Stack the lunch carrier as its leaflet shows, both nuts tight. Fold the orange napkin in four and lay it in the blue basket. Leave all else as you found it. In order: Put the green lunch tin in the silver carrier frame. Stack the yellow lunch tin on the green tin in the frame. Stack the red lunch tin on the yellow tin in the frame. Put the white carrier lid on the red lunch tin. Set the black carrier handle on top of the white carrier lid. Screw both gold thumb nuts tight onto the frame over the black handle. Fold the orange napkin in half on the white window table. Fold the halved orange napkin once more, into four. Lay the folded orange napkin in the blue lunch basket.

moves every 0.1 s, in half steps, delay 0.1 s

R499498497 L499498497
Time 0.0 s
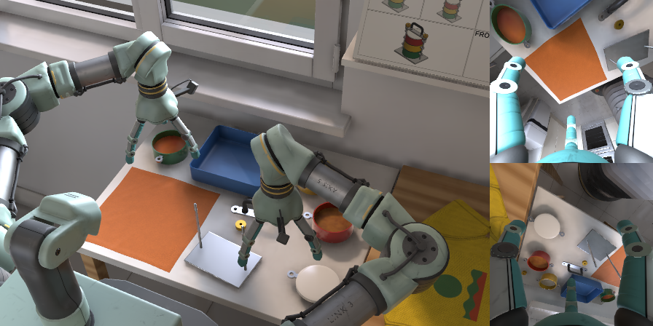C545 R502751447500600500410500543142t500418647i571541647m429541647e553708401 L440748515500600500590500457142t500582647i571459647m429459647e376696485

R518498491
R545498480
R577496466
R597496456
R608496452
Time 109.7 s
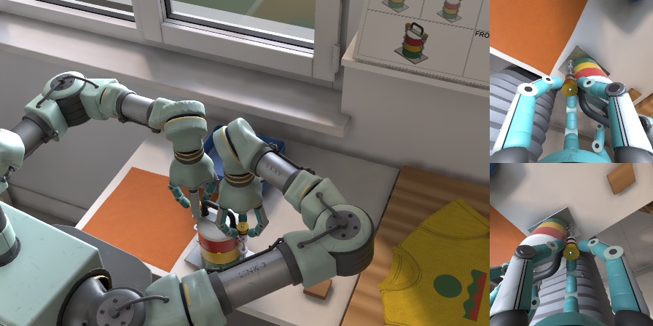C545 R484764466500600499511500401026t500478646i518511647m483510646e527707410 L459763482500600500574500567027t500520646i519486647m482490647e396712511

R496496498t500501500 Lt500501500m499499500
Ri501500500m499501500 Lt500501500i500501500
Lm498500501
Lm497501501
Rt500504500i496498500m503498500 Lt500496500i498504500m502503500
Rt500505500i496497500m504497500 Lt500495500i497504500m503503500
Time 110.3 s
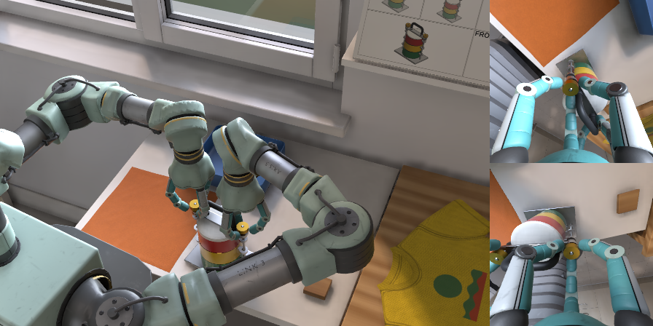C545 R484764466500600500537500407027t500479646i519511647m482511646e527705410 L459764482500600500553500585028t500521646i519486646m482488646e396715511

R498498499500504500500t500505500i496497500 L498498499500504500500t500495500i497504500m503503500
R498498499500522500500t500499500i500500499 L497498501500522500500t500501500i500501500m503503500
R496498498500544500500t500505497i493496496m506496497 L498498499500544500500t500501500m503504500
R496498498500574500500t500510495i487493493m511493494 L498498499500574500500t500498499i499502499m500501500
R498498499498598499500 L498498499500598500500t500493498i492506497m506504497e498484499
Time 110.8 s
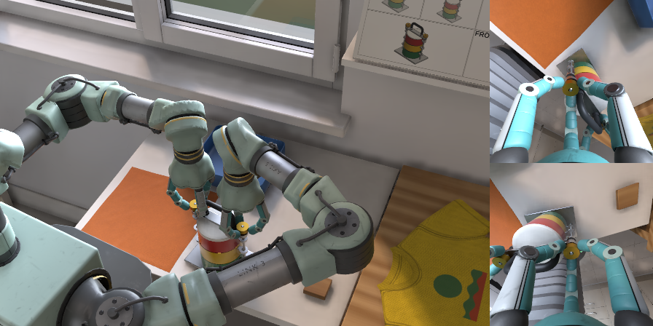C545 R484764466500600500520500402021t500482646i517509646m485510647e527706410 L459763482500600500567500574023t500520647i518488647m485492647e396712511

R498496499498614499500 L497498501500614500500t500488495i486509493m512506493
R498496499499612497500i489494495 L496496500500612500500t500486494i482511490m517508490
R496496498501578498500m509492494 L496496500500576500500t500492497i488509494m513504494
Ri490494495 L498496499498536499500t500491496i488510493m515504493
R496496498500510500500 Lt500490495i486511492m517504492
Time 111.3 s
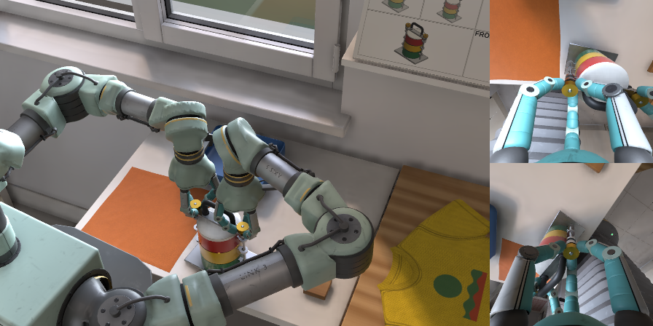C545 R484764466500600500448500414020t500482646i515509646m485509646e527710411 L459764482499600500600501509019t500516646i516488646m485494646e395708511

Rm509493495 L497496501501502498500t500491496i488511493m515503493
Lt500492496m515503493
Lt500491495i487511492m516503492
Lt500490495i485512491m518504491
Lt500489495i485513491m519504491
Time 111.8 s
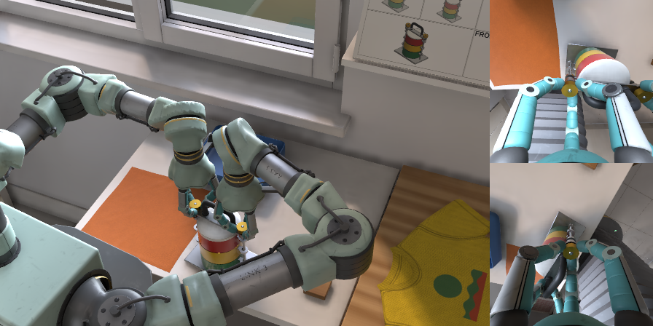C545 R484764466500600500447499415020t500482646i515509646m485509646e527710411 L459764482500600500600500507019t500516646i516488646m485493646e395708511

R498496499500494500500t500505498i495497498m505496498 L497496501500492500500t500494498i492507496m510502496
R498496499500482500500t500499500i499500500m501500500 L497496501500480500500t500501500i500500501m500501500
R498498499500452500500t500498500i501501500m499501500 L497496501500452500500t500502500i501499500m499499500
R498498499500416500500t500497500i503501500m498501500 L498496499500416500500t500503500i502499500m498499500
R497498501500386500500 L496498498500386500500t500503499i502498499m498499499e504534502
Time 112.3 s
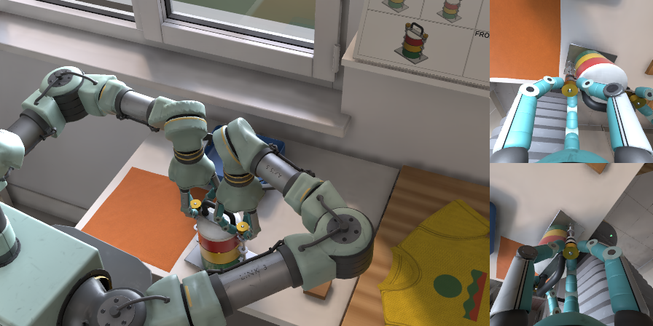C545 R484764466500600499472499404024t500479647i517511647m484510646e527708411 L459763482500600500594500533024t500518646i518487647m483491647e395710511

R497496501500372500500m499501500 L496498498500372500500
R496496498500394500500 L496498498500394500500t500501500
R496496498502438501500 L498498499500438500500t500501500i500501500m499499500
hold
R498498499m499500500 L498498499t500501500m498500500
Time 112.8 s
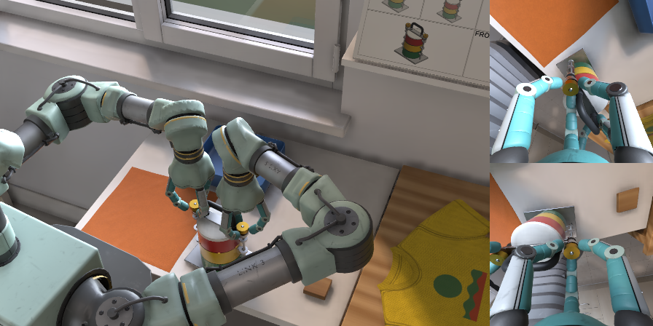C545 R484764466500600500537500407027t500478647i519511647m483511646e527705410 L459763482500600500553500585027t500521646i519487647m483489646e396715511

Lm497501501
Lm496501501
hold
Rt500504500i496498500m503498500 Lt500498501i497504500m501502501
Rt500505500m504497500 Lt500497501m502502501
R496498498498504499500t500505500i496497500 L498498499500504500500t500496501i496504500m503502501
R496498498498522499500t500501499i498499499m501499499 L498500499500522500500t500499500i500501500m504503500
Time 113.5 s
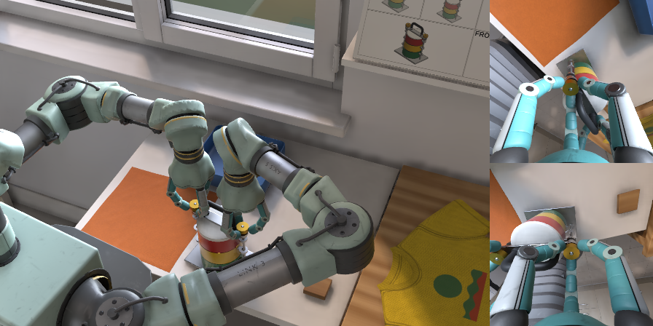C545 R484764466500600500537500407022t500481647i517510647m484509647e527705410 L459763482500600500554500584024t500519647i518489647m484490647e396715511

R496498498500544500500t500505497i492496496m507496496 L498500499500544500500m504503500
R498498499500574500500t500510495i486493492m512493493 L498498499501574498500m502502500
R498498499501598498500t500509496i487493493m511493494 L498498499501598498500t500494498i492505497m506504497
R496496500499614497500i488494494m510493495 L496498500500612500500t500490496i486508494m511506494e496478500
R496496500499612497500 L497498501500610500500t500488494i483511491m515507491
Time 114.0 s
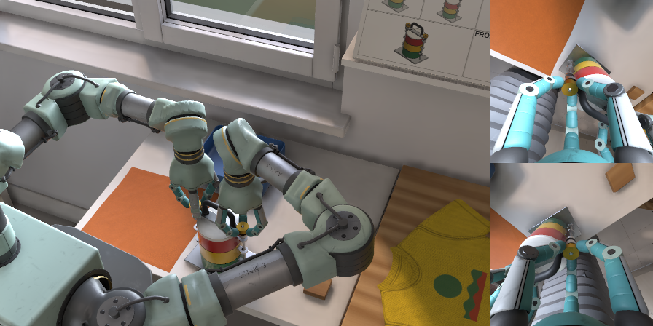C545 R484764466500600500479500402020t500482646i516509646m486509646e527708411 L459764482500600500592500540020t500517646i517489647m485493647e396710511

R498496499500578500500 L497498501500578500500t500488494i483512490m517507490
R498496499m509493495 Lm518507490
L497496501i483513490
hold
hold
